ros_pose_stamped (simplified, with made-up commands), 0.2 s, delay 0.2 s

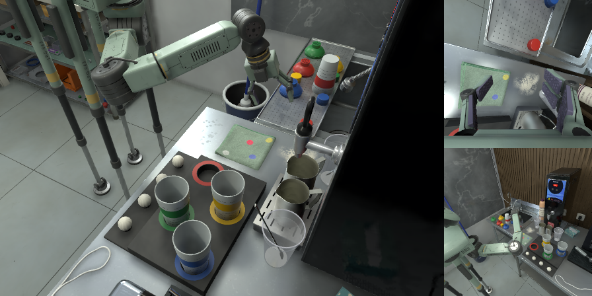R 761 37 948, 30 20 -93, 87 35 36, 94. Base. Camera 1066 -709 1578, -37 57 -73, 84 55 0
pose: {position: {x: 0.7613, y: 0.0368, z: 0.9482}, orientation: {x: 0.544, y: 0.819, z: 0.168, w: 0.074}}
gripper: {position: 0.0937}
base: {forward: 0.0000, left: 0.0000, turn_left: 0.000}

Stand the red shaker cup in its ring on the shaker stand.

pose: {position: {x: 0.7792, y: 0.1364, z: 0.9434}, orientation: {x: 0.577, y: 0.777, z: 0.238, w: -0.076}}
base: {forward: 0.0003, left: -0.0001, turn_left: 0.000}
